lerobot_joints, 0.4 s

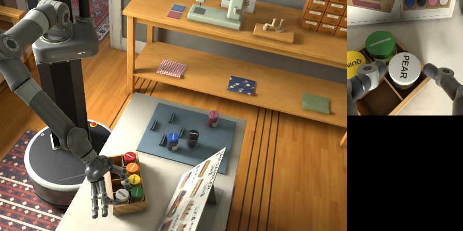R joints 37 78 48 90 12 -4 9, 798 101 865, 59 47 -66, 62 -78 0, 57, tips 0 -42 176, 30 115 165, 0 39 178, -30 121 160. Torso joints 855. Base. Camera 1603 -92 2087, -65 31 -69, 35 93 8
{"j1.pos": 36.7, "j2.pos": 78.2, "j3.pos": 47.6, "j4.pos": 89.9, "j5.pos": 11.9, "j6.pos": -3.7, "j7.pos": 8.7, "grip.pos": 38, "thumb_x.pos": 0.0, "thumb_y.pos": -41.5, "thumb_z.pos": 175.5, "index_x.pos": 30.3, "index_y.pos": 115.2, "index_z.pos": 165.1, "middle_x.pos": 0.0, "middle_y.pos": 39.0, "middle_z.pos": 178.1, "ring_x.pos": -30.3, "ring_y.pos": 121.0, "ring_z.pos": 160.4, "t1.pos": 854.7, "forward.pos": 0.0, "left.pos": 0.0, "turn_left.pos": 0.0}

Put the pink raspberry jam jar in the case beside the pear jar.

{"j1.pos": 35.7, "j2.pos": 72.1, "j3.pos": 48.0, "j4.pos": 95.5, "j5.pos": 14.9, "j6.pos": -5.7, "j7.pos": 11.5, "grip.pos": 38, "thumb_x.pos": 0.0, "thumb_y.pos": -41.7, "thumb_z.pos": 175.6, "index_x.pos": 30.3, "index_y.pos": 120.9, "index_z.pos": 160.4, "middle_x.pos": 0.0, "middle_y.pos": 38.5, "middle_z.pos": 178.1, "ring_x.pos": -30.3, "ring_y.pos": 125.5, "ring_z.pos": 156.3, "t1.pos": 854.7, "forward.pos": 0.0, "left.pos": 0.0, "turn_left.pos": 0.0}
